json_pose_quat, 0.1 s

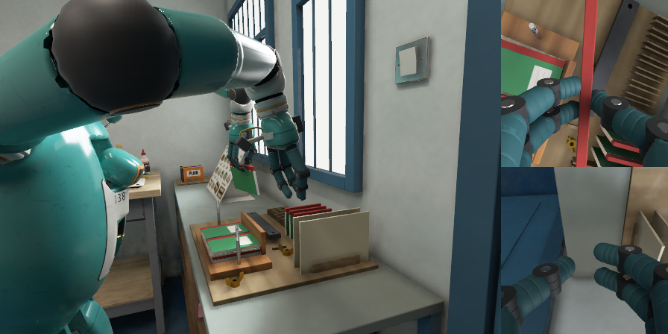R 496 -243 265, 27 0 -96, -6 100 -2, 15, tips 0 -17 145, 12 16 146, -12 16 146. L 485 156 261, 6 31 -95, 92 36 18, 2, tips 0 11 145, 12 -9 146, -12 -9 146. Base. Camera 285 -734 392, 24 96 -15, 97 -25 -4
{"right": {"position": [0.496, -0.243, 0.265], "rotation": [0.135, -0.031, 0.990, -0.006], "gripper": 0.015, "thumb": [0.000, -0.017, 0.145], "index": [0.012, 0.016, 0.146], "middle": [-0.012, 0.016, 0.146]}, "left": {"position": [0.485, 0.156, 0.261], "rotation": [0.063, -0.547, -0.822, -0.149], "gripper": 0.002, "thumb": [0.000, 0.011, 0.145], "index": [0.012, -0.009, 0.146], "middle": [-0.012, -0.009, 0.146]}, "base": [0.000, 0.000, 0.000]}

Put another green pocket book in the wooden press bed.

{"right": {"position": [0.496, -0.243, 0.266], "gripper": 0.016, "thumb": [0.000, -0.017, 0.146]}, "left": {"position": [0.463, 0.154, 0.256], "rotation": [0.087, -0.372, -0.912, -0.150], "gripper": 0.000, "thumb": [0.000, -0.017, 0.128], "index": [0.012, 0.013, 0.135], "middle": [-0.012, 0.012, 0.135]}}
